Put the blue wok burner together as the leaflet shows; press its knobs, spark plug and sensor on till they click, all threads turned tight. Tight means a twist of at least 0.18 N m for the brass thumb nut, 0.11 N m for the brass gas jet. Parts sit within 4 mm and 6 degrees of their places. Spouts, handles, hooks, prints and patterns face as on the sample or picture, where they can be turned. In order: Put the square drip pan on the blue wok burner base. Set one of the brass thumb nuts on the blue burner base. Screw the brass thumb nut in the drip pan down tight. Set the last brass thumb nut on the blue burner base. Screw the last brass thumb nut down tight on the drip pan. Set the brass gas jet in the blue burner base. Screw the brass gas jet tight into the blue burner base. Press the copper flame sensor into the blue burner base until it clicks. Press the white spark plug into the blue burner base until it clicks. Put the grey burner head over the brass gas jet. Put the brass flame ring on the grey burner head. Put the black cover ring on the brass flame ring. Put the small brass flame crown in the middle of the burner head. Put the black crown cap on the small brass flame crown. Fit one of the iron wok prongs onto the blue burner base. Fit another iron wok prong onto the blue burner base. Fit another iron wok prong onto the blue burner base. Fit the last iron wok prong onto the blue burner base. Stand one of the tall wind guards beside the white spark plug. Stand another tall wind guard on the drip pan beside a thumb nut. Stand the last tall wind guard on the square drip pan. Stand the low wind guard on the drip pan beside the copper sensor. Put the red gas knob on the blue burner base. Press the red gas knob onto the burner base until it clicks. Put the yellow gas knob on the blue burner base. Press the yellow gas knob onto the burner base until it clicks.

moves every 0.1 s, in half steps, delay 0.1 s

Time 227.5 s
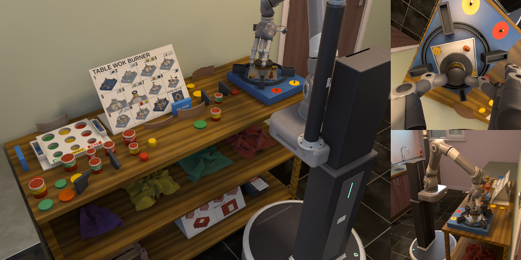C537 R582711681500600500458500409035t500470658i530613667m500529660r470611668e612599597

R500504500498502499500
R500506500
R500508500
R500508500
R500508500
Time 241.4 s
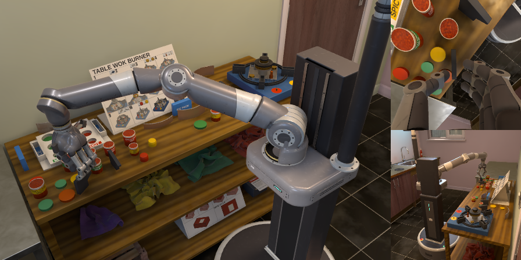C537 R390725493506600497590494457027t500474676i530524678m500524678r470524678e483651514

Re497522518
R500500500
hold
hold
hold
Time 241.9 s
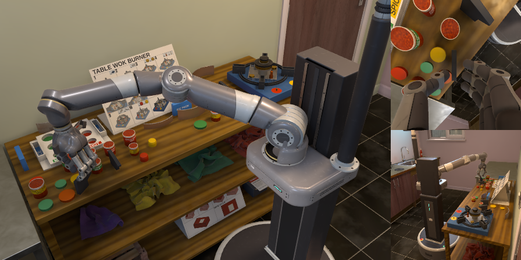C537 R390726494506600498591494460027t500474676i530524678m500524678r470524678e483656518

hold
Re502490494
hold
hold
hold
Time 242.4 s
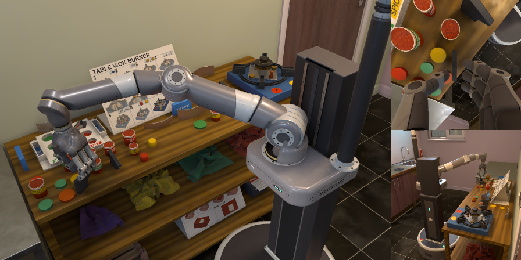C537 R390726494506600498591494459027t500474676i530524678m500524678r470524678e483654517

hold
R499510504488498505500
R498520506479496508500
R499536510481496507500
R499548504488498505500
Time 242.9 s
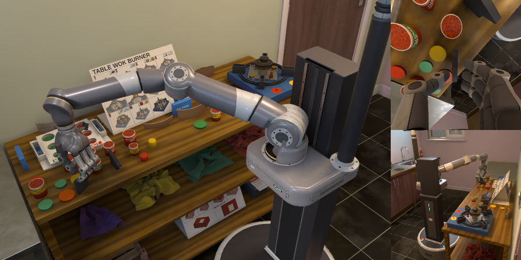C537 R390729495502599489592494462027t500474676i530524678m500524678r470524678e484655523

R500548500493498502500
R499536502
R499518502
hold
hold
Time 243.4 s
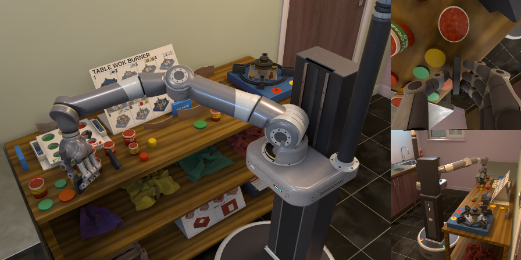C537 R390739495501599484593493463027t500474676i530524678m500524678r470524678e485660528

hold
R500500500t500504500i500497500m500496500r500496500
Rt500511500i500489500m500489500r500489500
Rt500504499i500499500m500499500r500498500
Rt500502500i500498500m500498500r500498500
Rt500505500i500495500m500495500r500495500
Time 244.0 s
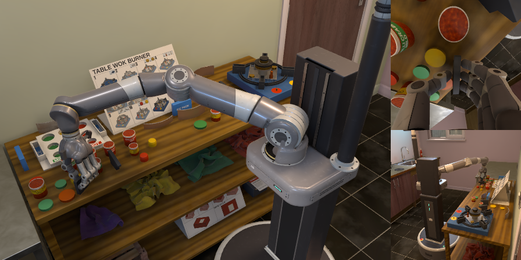C537 R390739495501599484593493463017t500479676i530519678m500519678r470519678e485660528

Rt500504500i500496500m500495500r500495500
Rt500505500i500495500m500495500r500495500
Rt500502499i500499499m500499499r500499499
Rt500508497i500497499m500496498r500496498
Rt500513494i500494497m500494497r500493497
Rt500514494m500493497
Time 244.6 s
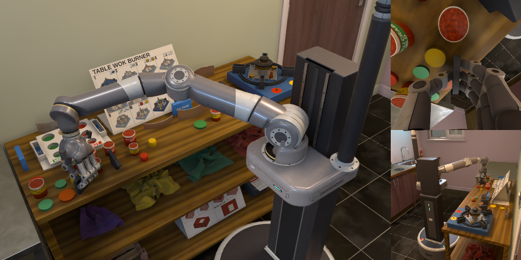C537 R390739495501599484593493463011t500482676i530516678m500516678r470516678e485660528

Ri500493497m500492497r500492497
Ri500493498
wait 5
R502496501
hold
hold
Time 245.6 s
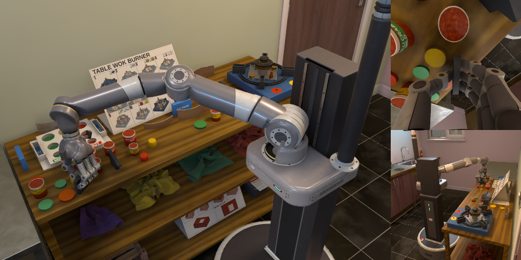C537 R390739495501599484593493463009t500483675i530516678m500515678r470515678e485660528

hold
R505484504500508500500
R512468510501516498500
R518448516501522496500
R521436521499528496500
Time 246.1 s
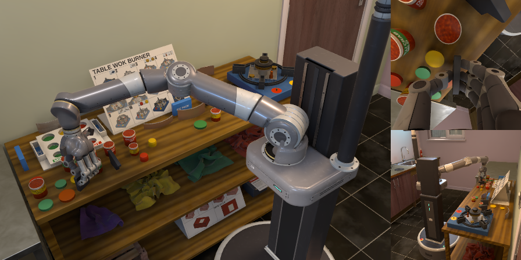C537 R392734496501599485589493456009t500483675i530516678m500515678r470515678e486658530

R525430522499532496500
R527428523500532494500e526460518
R525430520500532494500
R523432522500534494500
R525430522500534494500
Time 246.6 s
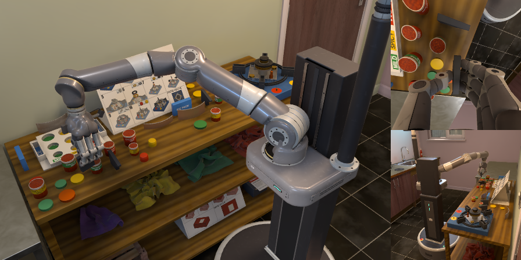C537 R398716502500599484572489431009t500483675i530516678m500515678r470515678e494646535

R527430523500532494500
R525430522502532494500
R525430522502532494500e524466503
R525432522500532494500
R523436522500530494500
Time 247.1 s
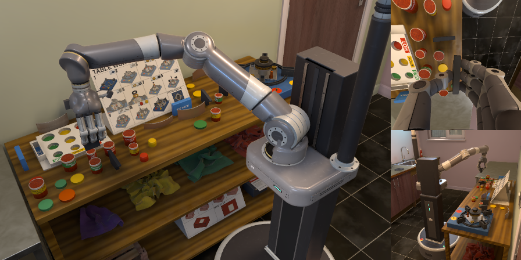C537 R405697508500599485546486412009t500483675i530516678m500515678r470515678e501634537

R518448516499522496500
R512464510501516498500
R506482506501508498500
hold
hold
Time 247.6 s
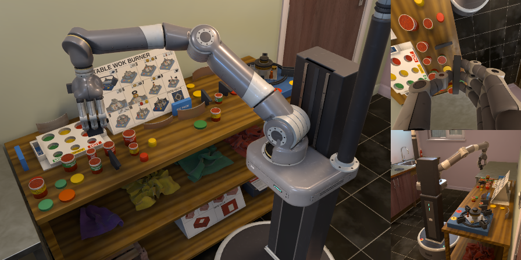C537 R409687511501599485531485406009t500483675i530516678m500515678r470515678e506628536

hold
hold
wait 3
B496500500
B485500500
B470500500
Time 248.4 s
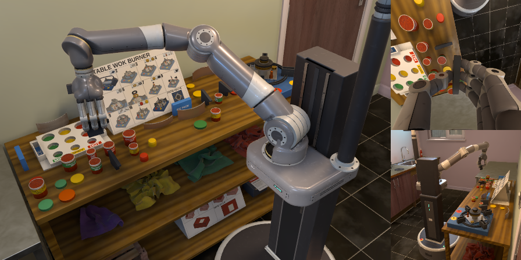C537 R409687511501599485531485406009t500483675i530516678m500515678r470515678e506629536

B456500500
R505496504 B448500499
B445500499
B447500500
B454500500
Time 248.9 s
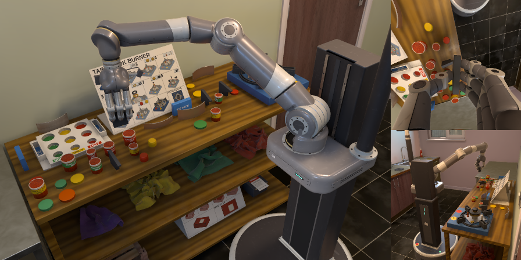C537 R431687526501599485531485406009t500483675i530516678m500515678r470515678e526629550

B466500500
B482500500
B495500498
B501500493
B501500485
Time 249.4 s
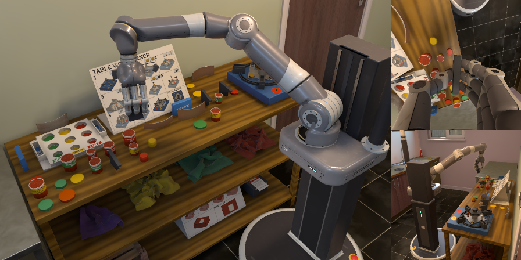C537 R442687534501599485530485406009t500483675i530516678m500515678r470515678e539628558

R503496503500502500500 B500500476
R503496505 B500500468
B500500462
B500500455
B500500448
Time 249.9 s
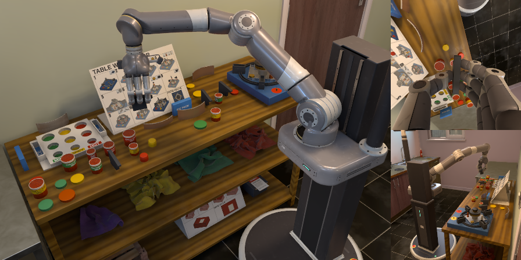C537 R444687554499599485519485403009t500483675i530516678m500515678r470515678e542628566

R501498502 B500500442
B500500437
B500500433
B500500428
B500500424
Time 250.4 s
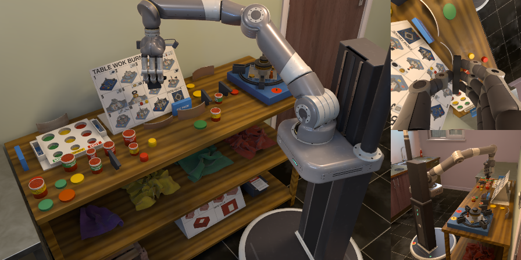C537 R456687594495599485496485401009t500483675i530516678m500515678r470515678e554628582

Ri500492497m500493498r500493498 B500500422
R502498501 B500500420
B500500419
B500500418
B500500418
